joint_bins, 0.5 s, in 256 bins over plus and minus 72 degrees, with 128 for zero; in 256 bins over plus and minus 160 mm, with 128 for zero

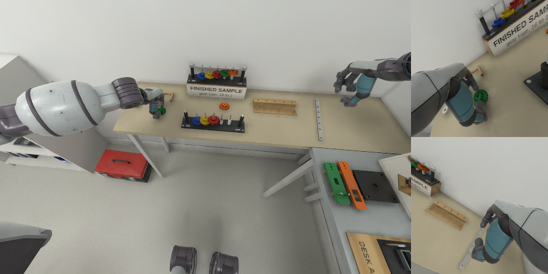R joints 123 78 -99 117 65 -58 44, 684 -397 197, 0 0 -100, 100 5 0, 18, tips 24 31 134, 25 85 136, 9 54 93. L joints 76 66 -68 117 33 -61 64, 683 310 8, 4 1 -100, -100 -4 -4, 17, tips 24 -32 133, 25 -85 135, 9 -54 93. Torso joints 435. Base. Camera 206 10 575, 53 8 -84, 15 -99 0

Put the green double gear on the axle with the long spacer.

128 128 128 128 128 128 128 38 128 128 128 128 128 128 128 128 128 128 128 128 128 128 128 128 21 128 124 128 129 132 128 128 128 128 128 128 128 128
